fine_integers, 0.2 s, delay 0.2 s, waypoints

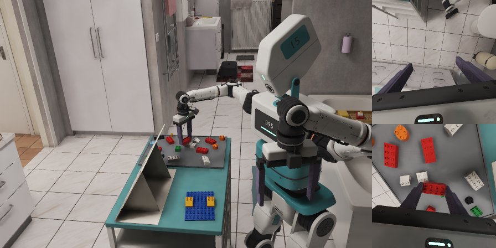R 266 -581 67, 0 -1 -100, 93 37 -1, 62. L 420 420 400, 0 0 -100, -94 34 0, 128. Base. Camera 972 1015 1016, -37 -82 -44, -90 43 -6
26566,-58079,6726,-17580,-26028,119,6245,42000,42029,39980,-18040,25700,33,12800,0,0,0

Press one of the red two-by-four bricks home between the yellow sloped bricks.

30074,-48347,7005,-15569,-27283,-25,5245,42010,42053,39949,-17978,25770,9,12800,-1,0,7
